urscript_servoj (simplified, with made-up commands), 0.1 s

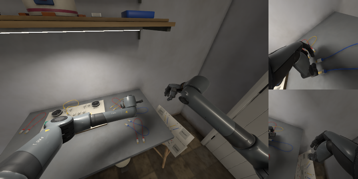R joints 24 55 -17 124 42 -76 48, 591 -223 1082, 13 17 -98, 99 1 13, 22, tips 17 28 123, 25 67 125, 6 67 125, -13 40 66. L joints 58 30 -74 83 28 -82 100, 651 63 883, 0 0 -100, -88 -48 0, 12, tips 17 -27 108, 26 -66 109, 6 -44 75, -13 -40 67. Torso joints 701. Base. Head 0 36. Camera 138 0 1472, 81 0 -59, 0 -100 0
right: servoj([0.4134, 0.9593, -0.2899, 2.1620, 0.7355, -1.3330, 0.8326])
right: rq_move(195)
right: set_thumb([0.017, 0.028, 0.123])
right: set_index([0.025, 0.067, 0.125])
right: set_middle([0.006, 0.067, 0.125])
right: set_ring([-0.013, 0.040, 0.066])
left: servoj([1.0151, 0.5301, -1.2957, 1.4538, 0.4971, -1.4310, 1.7457])
left: rq_move(224)
left: set_thumb([0.017, -0.027, 0.108])
left: set_index([0.026, -0.066, 0.109])
left: set_middle([0.006, -0.044, 0.075])
left: set_ring([-0.013, -0.040, 0.067])
set_torso([0.701])
set_base([0.000, 0.000, 0.0000])
set_head([0.0017, 0.6287])

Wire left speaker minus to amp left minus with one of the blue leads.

right: set_thumb([0.016, 0.028, 0.123])
left: servoj([1.0153, 0.5264, -1.2967, 1.4477, 0.4966, -1.4285, 1.7456])
left: rq_move(223)
left: set_thumb([0.018, -0.027, 0.108])
left: set_ring([-0.013, -0.040, 0.068])
